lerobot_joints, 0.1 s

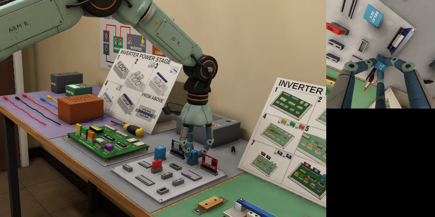R joints 11 50 68 2 54 -13, 599 -118 49, 0 0 -100, 100 1 0, 23, tips 0 -20 147, 18 10 147, -17 9 147. Torso joints 268. Base. Camera -107 -766 451, 64 72 -28, 75 -65 5
{"j1.pos": 10.7, "j2.pos": 50.3, "j3.pos": 68.2, "j4.pos": 2.0, "j5.pos": 53.7, "j6.pos": -12.5, "grip.pos": 16, "thumb_x.pos": 0.0, "thumb_y.pos": -20.0, "thumb_z.pos": 146.7, "index_x.pos": 17.7, "index_y.pos": 9.6, "index_z.pos": 147.2, "middle_x.pos": -16.6, "middle_y.pos": 9.2, "middle_z.pos": 147.5, "t1.pos": 267.9, "forward.pos": 0.0, "left.pos": 0.0, "turn_left.pos": 0.0}

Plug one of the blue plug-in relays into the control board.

{"j1.pos": 10.7, "j2.pos": 50.3, "j3.pos": 68.1, "j4.pos": 2.0, "j5.pos": 53.7, "j6.pos": -12.5, "grip.pos": 5, "thumb_x.pos": 0.0, "thumb_y.pos": -14.0, "thumb_z.pos": 143.7, "index_x.pos": 8.7, "index_y.pos": 5.6, "index_z.pos": 142.2, "middle_x.pos": -7.6, "middle_y.pos": 4.2, "middle_z.pos": 142.5, "t1.pos": 267.9, "forward.pos": 0.2, "left.pos": 0.0, "turn_left.pos": 0.0}
